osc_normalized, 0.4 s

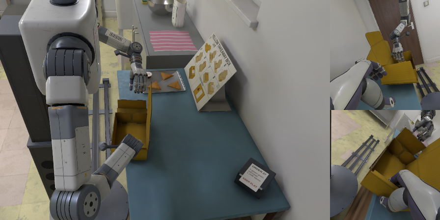R 223 -93 819, 0 0 -100, 9 100 0, 4, tips 15 38 123, 19 56 125, 4 57 124, -12 58 121, -28 57 109. L 271 253 923, -18 -51 -84, -31 84 -44, 60, tips 15 -9 124, 21 -84 125, 4 -84 125, -13 -85 122, -27 -83 111. Base. Camera 196 -828 1761, 17 73 -67, 99 -15 8

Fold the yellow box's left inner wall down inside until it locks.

[0.000, 0.000, 0.000, 0.000, 0.000, 0.000, 1.00, 0.000, 0.000, 0.000, 0.000, 0.000, 0.000, 0.000, 0.000, 0.000, 0.000, 0.000, 0.000, 0.000, 0.000, 0.000, -0.072, -0.054, -0.032, 0.055, -0.310, -0.291, -0.25, 0.000, 0.000, 0.000, 0.000, 0.000, 0.000, 0.000, 0.000, 0.000, 0.000, 0.000, 0.000, 0.000, 0.000, 0.000, 0.000, 0.000, 0.000]
